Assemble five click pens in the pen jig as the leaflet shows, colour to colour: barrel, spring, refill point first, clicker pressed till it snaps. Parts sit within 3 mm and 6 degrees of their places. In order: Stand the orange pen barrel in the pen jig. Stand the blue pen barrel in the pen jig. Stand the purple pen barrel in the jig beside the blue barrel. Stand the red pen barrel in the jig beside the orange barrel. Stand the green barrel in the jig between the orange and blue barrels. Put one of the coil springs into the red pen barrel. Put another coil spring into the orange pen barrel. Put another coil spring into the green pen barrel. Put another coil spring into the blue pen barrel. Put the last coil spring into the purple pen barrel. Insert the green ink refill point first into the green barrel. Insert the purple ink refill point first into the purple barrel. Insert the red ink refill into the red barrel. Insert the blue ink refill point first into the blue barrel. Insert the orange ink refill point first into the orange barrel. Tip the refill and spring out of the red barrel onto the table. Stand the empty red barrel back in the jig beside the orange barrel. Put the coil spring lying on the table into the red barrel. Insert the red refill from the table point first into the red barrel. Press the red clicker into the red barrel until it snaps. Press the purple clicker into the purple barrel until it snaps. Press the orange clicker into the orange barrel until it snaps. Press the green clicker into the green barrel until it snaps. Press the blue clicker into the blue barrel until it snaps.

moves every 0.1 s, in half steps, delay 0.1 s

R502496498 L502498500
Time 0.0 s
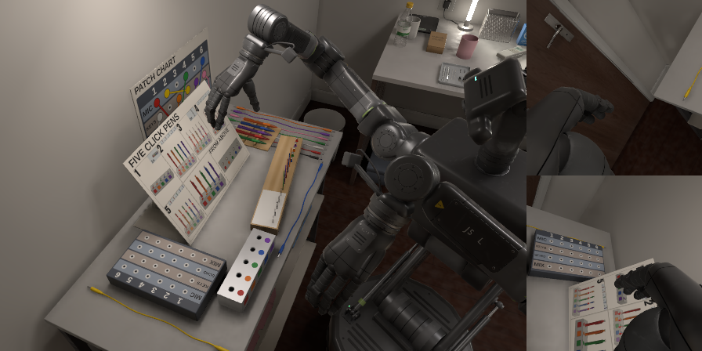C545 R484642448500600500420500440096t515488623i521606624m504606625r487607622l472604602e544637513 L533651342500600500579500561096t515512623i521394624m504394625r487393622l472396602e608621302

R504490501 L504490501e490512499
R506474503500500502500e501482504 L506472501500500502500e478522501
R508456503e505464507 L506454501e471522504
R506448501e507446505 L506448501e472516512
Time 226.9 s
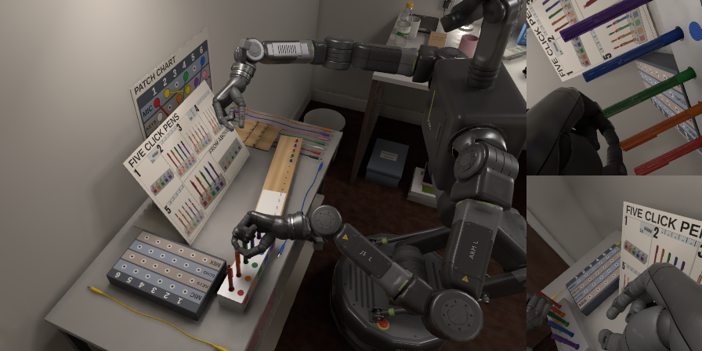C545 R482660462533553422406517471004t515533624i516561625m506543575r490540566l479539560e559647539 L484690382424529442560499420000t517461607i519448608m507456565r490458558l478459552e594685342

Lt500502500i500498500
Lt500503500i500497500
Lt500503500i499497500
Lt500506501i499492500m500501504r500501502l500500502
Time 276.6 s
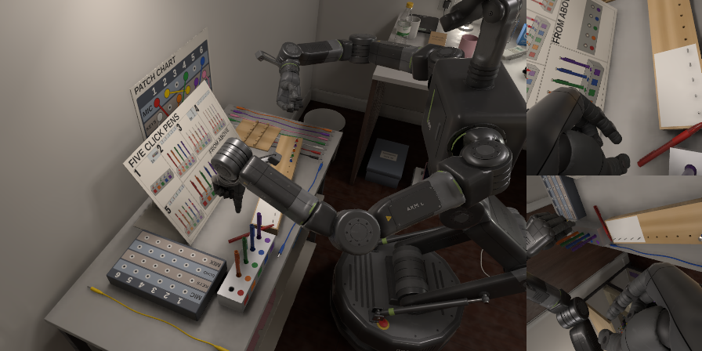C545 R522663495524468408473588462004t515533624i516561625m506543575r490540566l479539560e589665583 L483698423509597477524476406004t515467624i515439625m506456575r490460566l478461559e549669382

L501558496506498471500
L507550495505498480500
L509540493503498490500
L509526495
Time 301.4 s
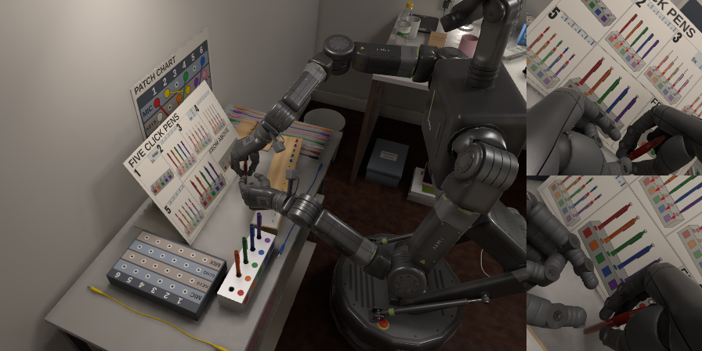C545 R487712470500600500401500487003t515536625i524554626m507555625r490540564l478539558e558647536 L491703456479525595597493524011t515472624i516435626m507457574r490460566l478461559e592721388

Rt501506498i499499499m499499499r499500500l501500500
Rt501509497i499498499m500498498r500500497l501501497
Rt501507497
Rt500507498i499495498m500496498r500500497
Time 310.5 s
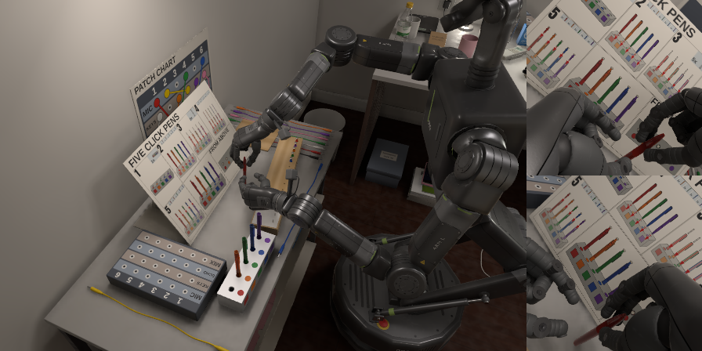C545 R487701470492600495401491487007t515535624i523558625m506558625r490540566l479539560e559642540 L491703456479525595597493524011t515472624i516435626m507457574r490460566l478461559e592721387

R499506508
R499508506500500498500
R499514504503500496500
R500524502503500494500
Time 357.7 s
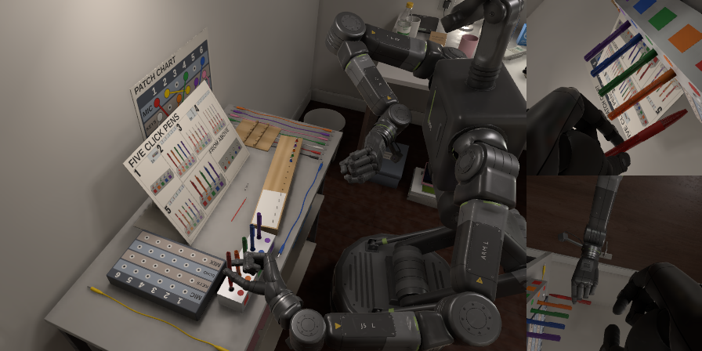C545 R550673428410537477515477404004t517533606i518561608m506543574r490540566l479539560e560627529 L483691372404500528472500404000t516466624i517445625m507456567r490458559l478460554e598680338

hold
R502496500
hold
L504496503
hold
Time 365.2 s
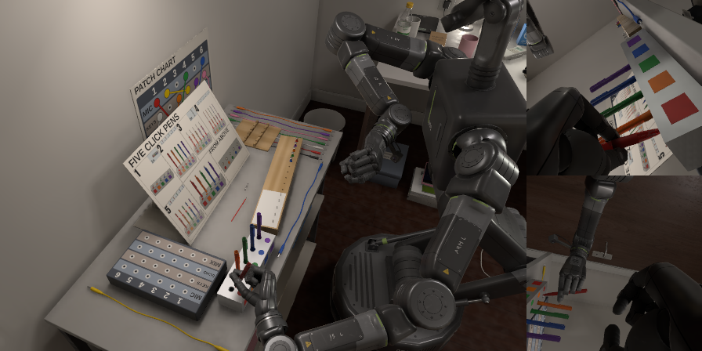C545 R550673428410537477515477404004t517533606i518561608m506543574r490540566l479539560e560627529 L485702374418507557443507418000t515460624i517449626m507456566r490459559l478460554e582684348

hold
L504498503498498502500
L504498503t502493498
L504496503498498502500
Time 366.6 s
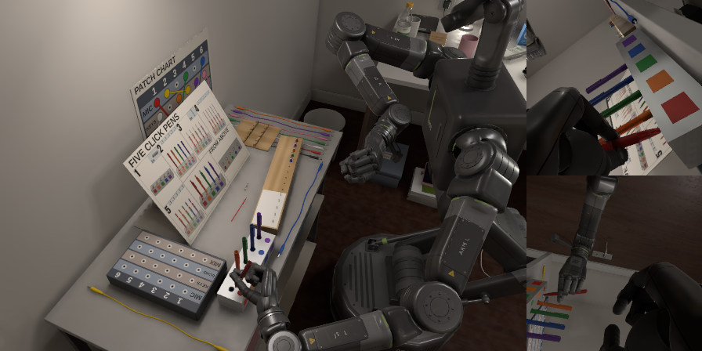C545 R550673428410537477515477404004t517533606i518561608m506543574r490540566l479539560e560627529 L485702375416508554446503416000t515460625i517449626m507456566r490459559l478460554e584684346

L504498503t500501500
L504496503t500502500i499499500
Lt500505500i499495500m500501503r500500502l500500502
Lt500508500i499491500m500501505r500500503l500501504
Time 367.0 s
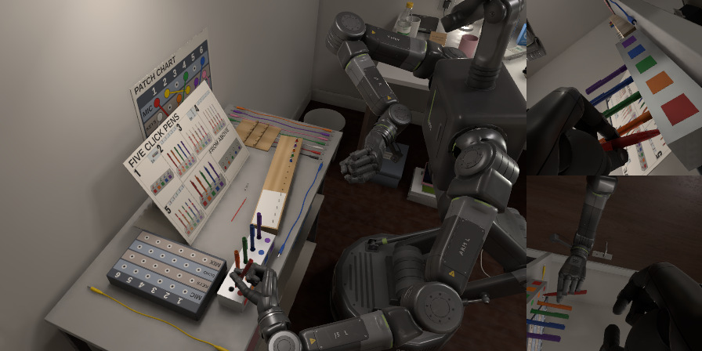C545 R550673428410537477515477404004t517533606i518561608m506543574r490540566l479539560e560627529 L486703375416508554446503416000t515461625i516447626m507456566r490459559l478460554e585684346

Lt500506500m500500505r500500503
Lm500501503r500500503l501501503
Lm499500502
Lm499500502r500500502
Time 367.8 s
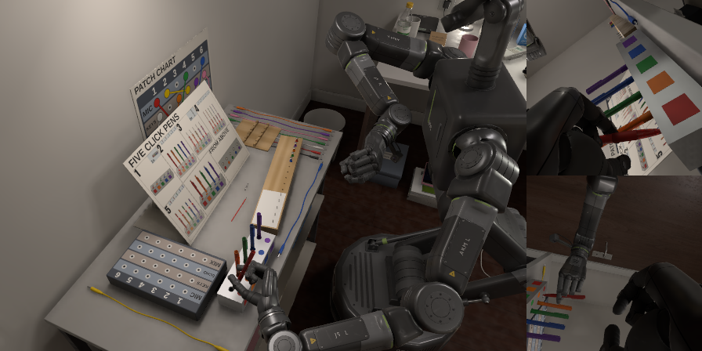C545 R550673428410537477515477404004t517533606i518561608m506543574r490540566l479539560e560627529 L486702375416508554446503416006t515468625i516438626m506457574r490459565l479461559e585684346

L504498501497500492500
L504498501497500492500
L506496501497500494500
L504496501497502494500
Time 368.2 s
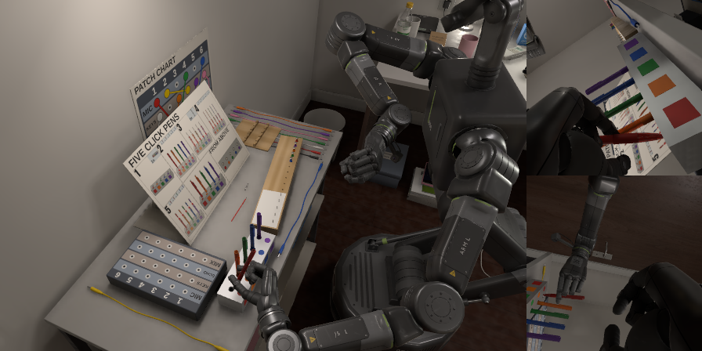C545 R550673428410537477515477404004t517533606i518561608m506543574r490540566l479539560e560627529 L486703375417513555445504416006t515468625i516438626m506457574r490460566l479461560e584683346

L504498501495500493500
L504498501495500495500
L504498501495500495500
L504498499495500493500
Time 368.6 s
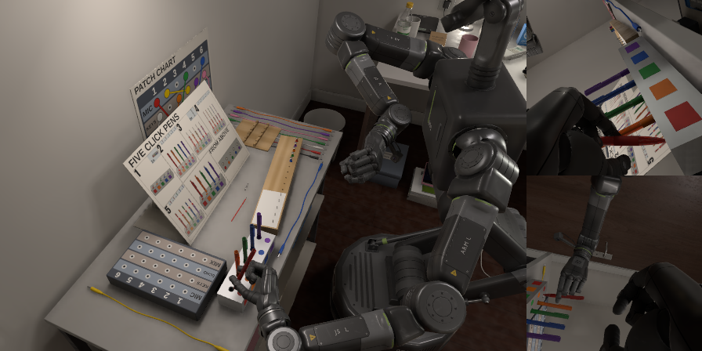C545 R550673428410537477515477404004t517533606i518561608m506543574r490540566l479539560e560627529 L486703375418518555445504417006t515468625i516438626m506457574r490460566l479461560e585681345

L504496501495500493500
L504496501495500495500
L504496501495500495500
L504498501495500493500
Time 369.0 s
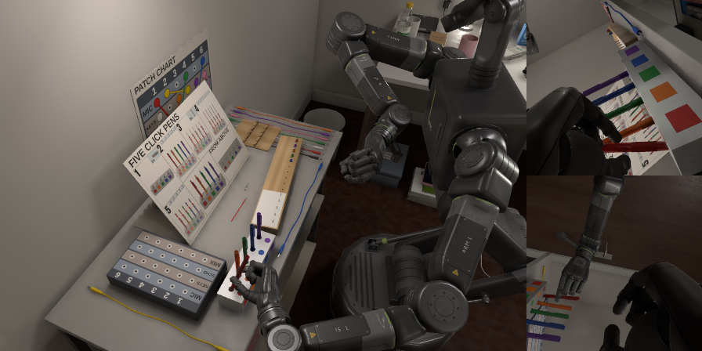C545 R550673428410537477515477404004t517533606i518561608m506543574r490540566l479539560e560627529 L487703375419523554445504416006t515468625i516438626m506457574r490460566l479461560e585680344

L504498501495500493500
L504498501495500493500
L504496499495500495500
L504496501495500495500
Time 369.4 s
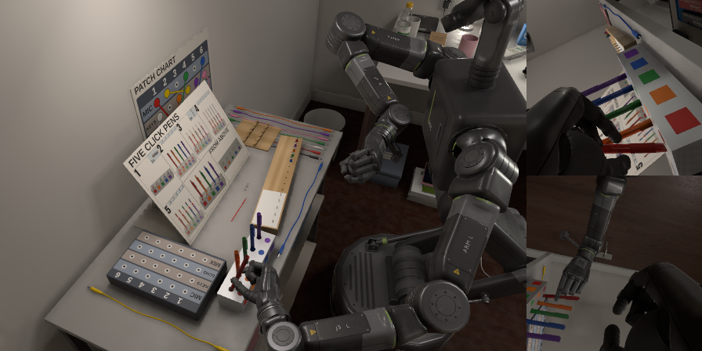C545 R550673428410537477515477404004t517533606i518561608m506543574r490540566l479539560e560627529 L487704374420528553445503416006t515468625i516438626m506457574r490460566l479461560e585678343

L504496501497500495500
hold
L504496501498500498500
hold
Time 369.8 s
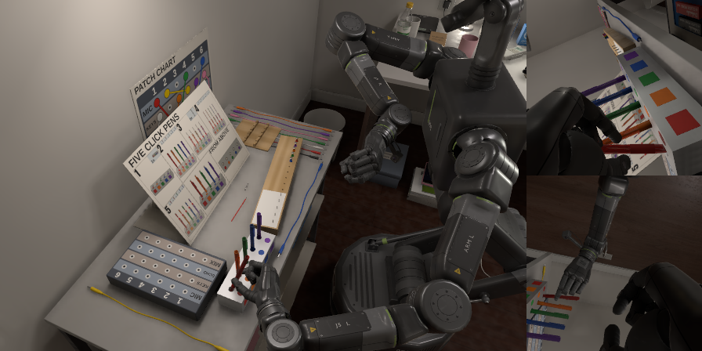C545 R550673428410537477515477404004t517533606i518561608m506543574r490540566l479539560e560627529 L487704374421532552445503416006t515468625i516438626m506457574r490460566l479461560e585677343

hold
L502498502
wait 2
L504496503500500502500
L504496503498498502500
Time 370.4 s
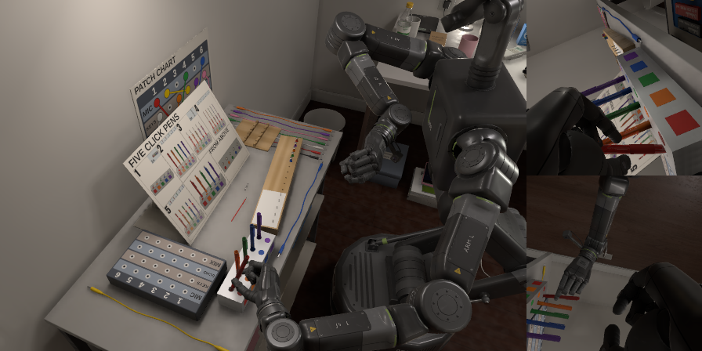C545 R550673428410537477515477404004t517533606i518561608m506543574r490540566l479539560e560627529 L488704374421533552446502416006t515468625i516438626m506457574r490460566l479461560e585677343

L502498502498498502500
L502498502497498504500
L502496502497498504500
L502496502
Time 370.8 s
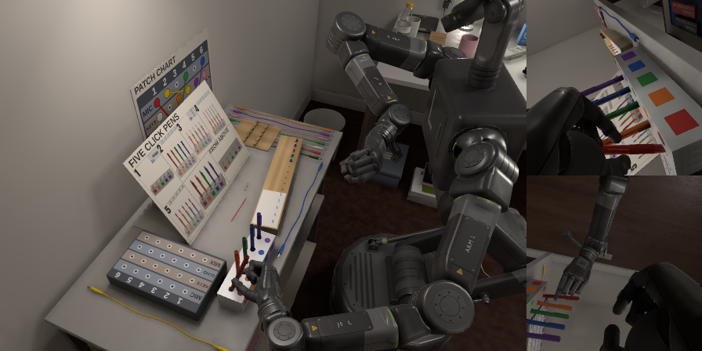C545 R550673428410537477515477404004t517533606i518561608m506543574r490540566l479539560e560627529 L488704374420532551446501416006t515468625i516438626m506457574r490460566l479461560e586677342

L502496502498498502500
L504498503498498502500
L504496503495498503500
hold
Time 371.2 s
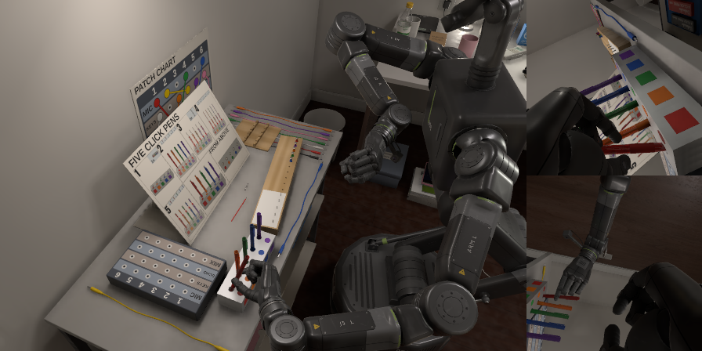C545 R550673428410537477515477404004t517533606i518561608m506543574r490540566l479539560e560627529 L488704374419532549448498415006t515468625i516438626m506457574r490460566l479461560e587677341

L502496502497498504500
L502498502498498502500
L502498502498498502500
L502498502498498502500
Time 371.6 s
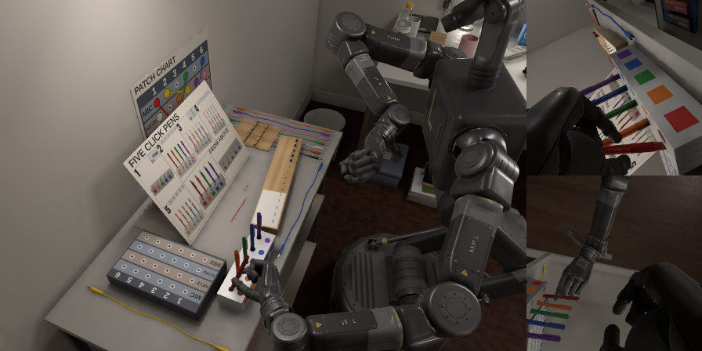C545 R550673428410537477515477404004t517533606i518561608m506543574r490540566l479539560e560627529 L487704374418531548449496414006t515468625i516438626m506457574r490460566l479461560e588676341

L502498502497498504500
L504496503497498504500
L504496503498498502500
L502496502498498502500
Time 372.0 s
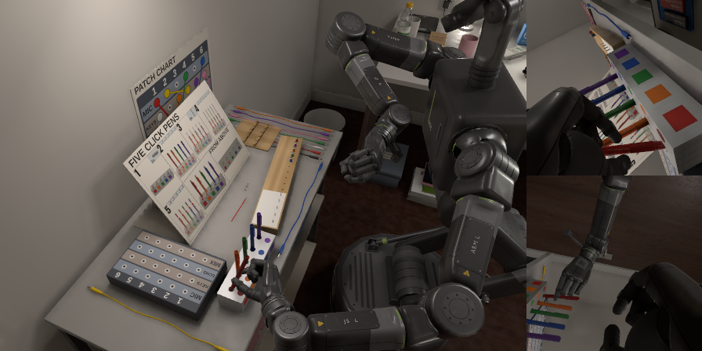C545 R550673428410537477515477404004t517533606i518561608m506543574r490540566l479539560e560627529 L488704374417531546450494414006t515468625i516438626m506457574r490460566l479461560e589676340

L502498502496498501500
L502498502495498503500
hold
L502496502498498502500
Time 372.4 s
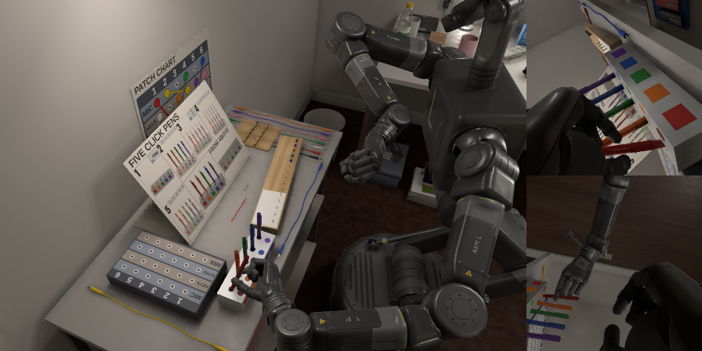C545 R550673428410537477515477404004t517533606i518561608m506543574r490540566l479539560e560627529 L487704374416530544451491413006t515468625i516438626m506457574r490460566l479461560e590676339

L502496502498498502500
L502498502497498504500
L503498505497498504500
L503496505498498502500
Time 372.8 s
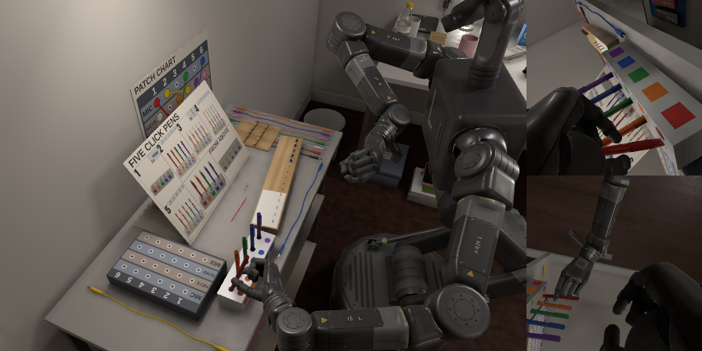C545 R550673428410537477515477404004t517533606i518561608m506543574r490540566l479539560e560627529 L487704374415530543453489413006t515468625i516438626m506457574r490460566l479461560e591675339

L502496502498498502500
L502496502497498504500
L502498502497498504500
L502498502498498502500
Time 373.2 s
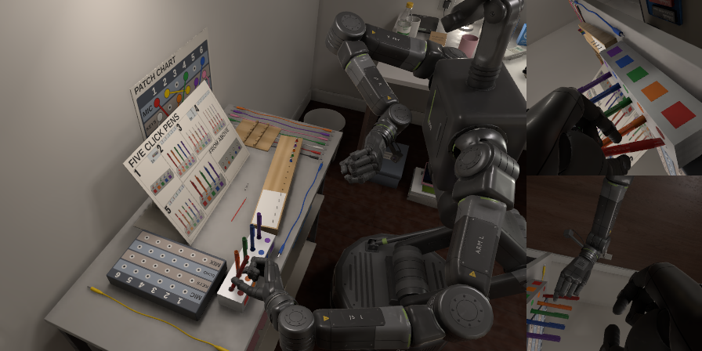C545 R550673428410537477515477404004t517533606i518561608m506543574r490540566l479539560e560627529 L487704375414529541454487412006t515468625i516438626m506457574r490460566l479461560e592675338

hold
hold
Lt500496500i500504500
L504496501t500494500i500506500
Lt500494500i500507500
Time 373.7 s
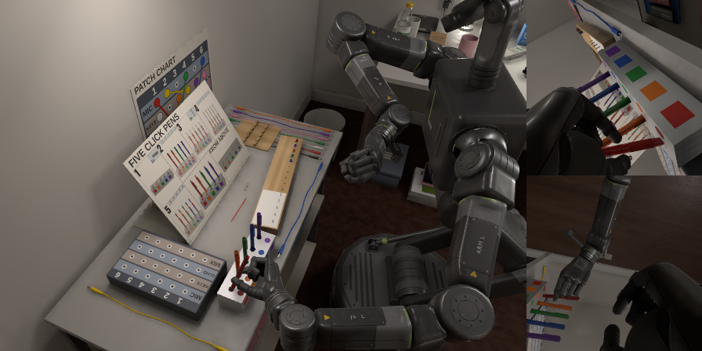C545 R550673428410537477515477404004t517533606i518561608m506543574r490540566l479539560e560627529 L487704375413529540455486412005t515468625i516439626m506457574r490460566l479461560e593675338

Li501507500
L502496502t501495498i501505498
Lt501492497i501507497m500500497r500500498l500500498
Lr500500497l501500497
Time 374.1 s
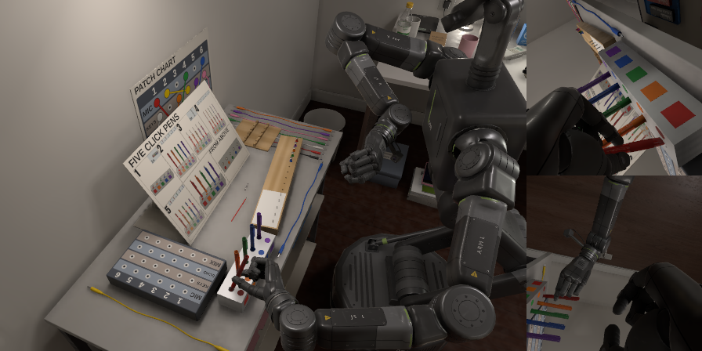C545 R550673428410537477515477404004t517533606i518561608m506543574r490540566l479539560e560627529 L487704374413529540455486412000t515465625i516444627m506457574r490460566l479461560e593675338

Lt501493498m500500497
Lm500500497r500500497l501500497
hold
Lm500500497r500499498
Lm500500497r499499498l500499499
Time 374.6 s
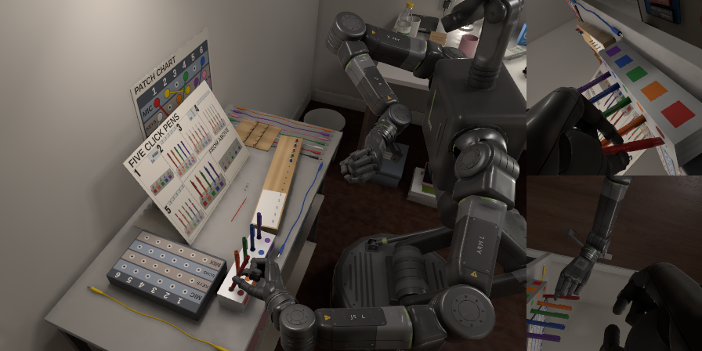C545 R550673428410537477515477404004t517533606i518561608m506543574r490540566l479539560e560627529 L487704375413529540455486412000t515464625i516443626m506456569r491460561l479461555e593675338

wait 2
L500496500501500496500
L498494500503500492500
L494492499506500487500
L494490499506500485500
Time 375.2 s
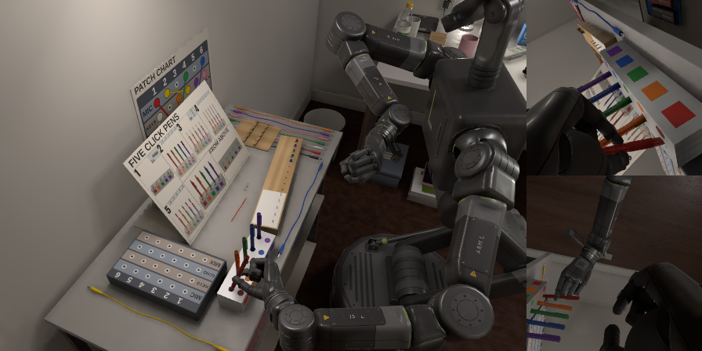C545 R550673428410537477515477404004t517533606i518561608m506543574r490540566l479539560e560627529 L487704374414531540454488412000t515464625i516443626m506456567r490459560l479460554e592675338

L492490497506500483500
L492492497509500481500
L490494497509500481500
L492494499509500481500
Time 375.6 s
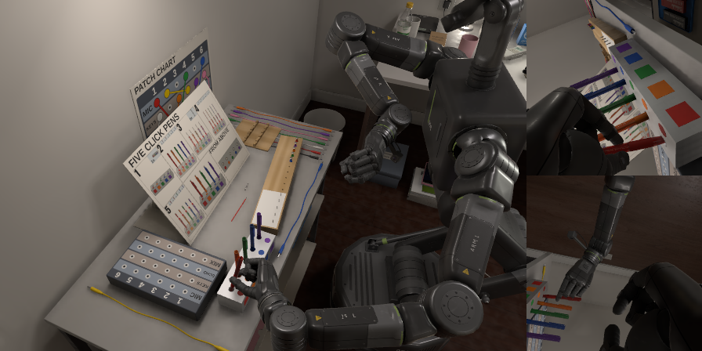C545 R550673428410537477515477404004t517533606i518561608m506543574r490540566l479539560e560627529 L486703374417538542453496412000t515464625i516443626m506456567r490459560l479460554e587675340

L492494499507500481500
L492496497506500483500
L492496497506500485500
L496494499506498489500
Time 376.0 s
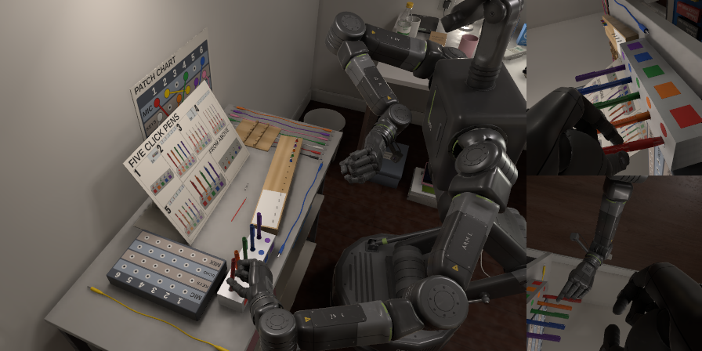C545 R550673428410537477515477404004t517533606i518561608m506543574r490540566l479539560e560627529 L484703373424547545454509412000t515464625i516443626m506456567r490459560l479460554e582675344

hold
L502496502500500498500
hold
hold
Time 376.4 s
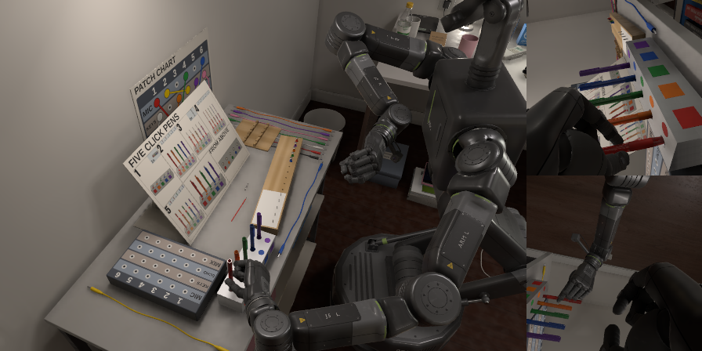C545 R550673428410537477515477404004t517533606i518561608m506543574r490540566l479539560e560627529 L483703373426550545455513412000t515464625i516443626m506456567r490459560l479460554e579674345

hold
hold
L502498500
L500502498
L500506498
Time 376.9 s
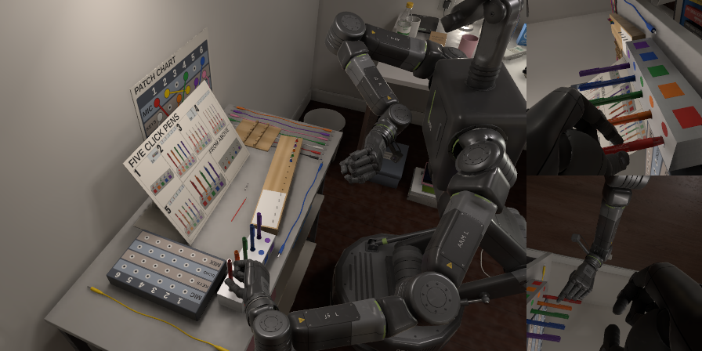C545 R550673428410537477515477404004t517533606i518561608m506543574r490540566l479539560e560627529 L483703373426550546455513412000t515464625i516443626m506456567r490459560l479460554e579674345

L502508500
L504508503
L502508502
L502504502
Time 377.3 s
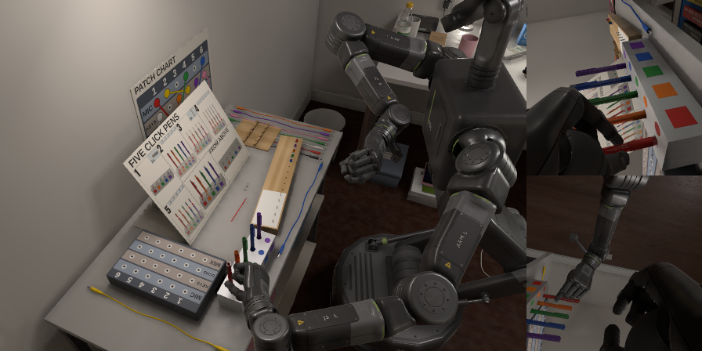C545 R550673428410537477515477404004t517533606i518561608m506543574r490540566l479539560e560627529 L483705372426550546455513412000t515464625i516443626m506456567r490459560l479460554e579675346

hold
hold
hold
hold
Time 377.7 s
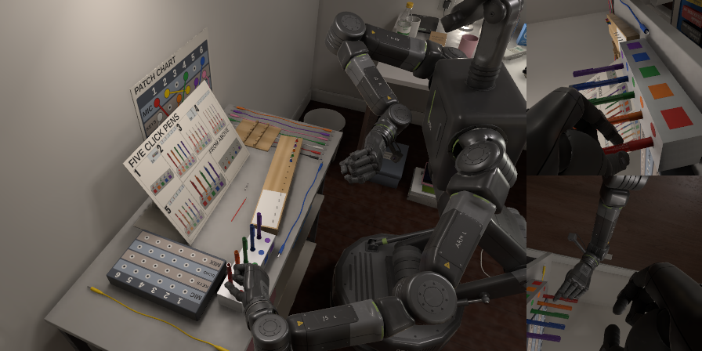C545 R550673428410537477515477404004t517533606i518561608m506543574r490540566l479539560e560627529 L482706372426550546455513412000t515464625i516443626m506456567r490459560l479460554e578675346

L502500502t500497499i500503499
L502506502t501500500i500501500
Lt500501500i500499500
Lt500501500i500498500
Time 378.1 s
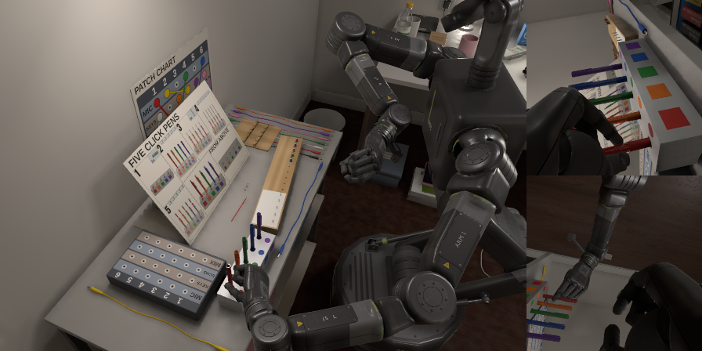C545 R550673428410537477515477404004t517533606i518561608m506543574r490540566l479539560e560627529 L482707372426550546455513412001t515465625i516442626m506456567r490459560l479460554e578676346

Lt500502500i500498500
Lt500503500i500497500
Li499496500m500500501r500500501
L504496501t500501500i499498500m500501503r500500502l500500502
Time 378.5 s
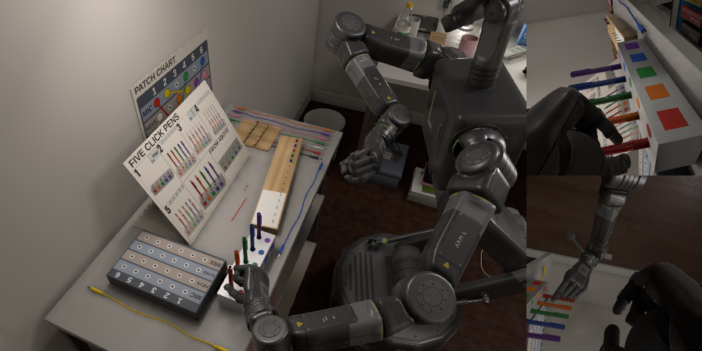C545 R550673428410537477515477404004t517533606i518561608m506543574r490540566l479539560e560627529 L482707372426550546455513412004t515467625i516441626m506456567r490459560l479460554e578676346

L515496494t500499500m500500505r500500504l500500503
L526496487m500500505r500500504
L533496482m500499503r500501503l500500502
L535498483m500500502r500500502
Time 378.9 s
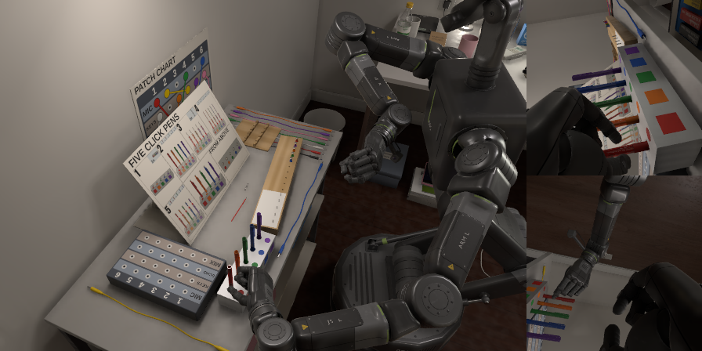C545 R550673428410537477515477404004t517533606i518561608m506543574r490540566l479539560e560627529 L485707371426550545455513412005t515468625i515438626m506457571r490459563l478460557e581676345

L532498484i500500499m500500502r500500502l500500501
L524496489
L515496496
Ll501501501
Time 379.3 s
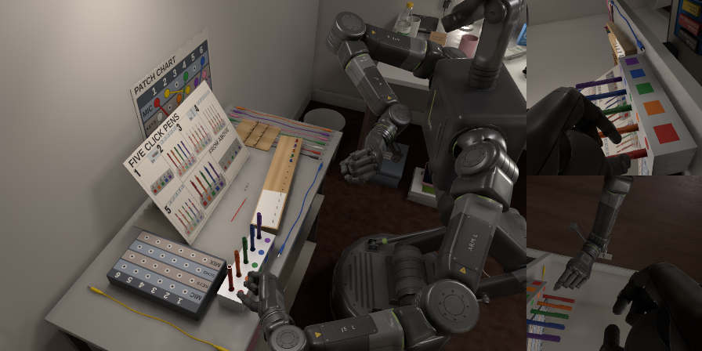C545 R550673428410537477515477404004t517533606i518561608m506543574r490540566l479539560e560627529 L491707367426550545455513412005t515468625i515439625m506456574r490460566l478460558e586674341

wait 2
Lt500501500i500498501
Lt500510502i499487503
Lt500526502i499471502
Lt500537499i500463498
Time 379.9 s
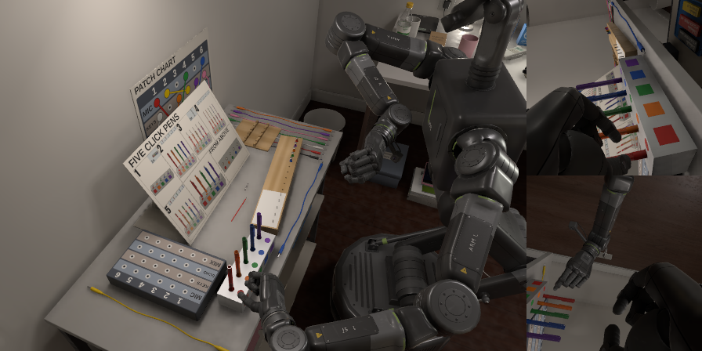C545 R550673428410537477515477404004t517533606i518561608m506543574r490540566l479539560e560627529 L491707367426550545455513412010t515470625i515435627m506456574r490460566l479461559e587674340

Lt500533496i501470495
Li501484496
Lt500509498
hold
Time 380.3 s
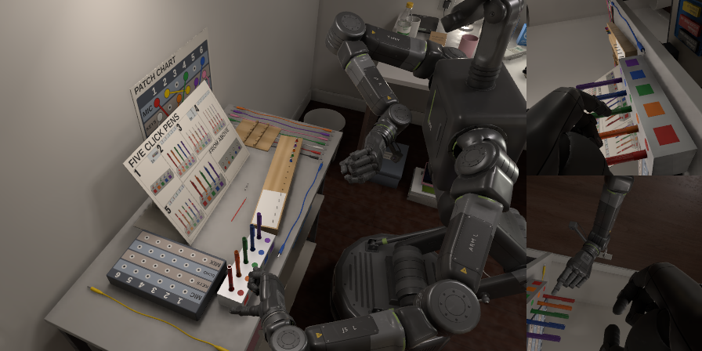C545 R550673428410537477515477404004t517533606i518561608m506543574r490540566l479539560e560627529 L491707367426550546455513412065t515507624i515397624m506456574r490460566l479461559e587674340

hold
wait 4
R502480502 L502496500t500491501i499511502
R502460502 L502494500t500485502i499517500
R501444504500498502500e517456510 Lt500486499i500516496
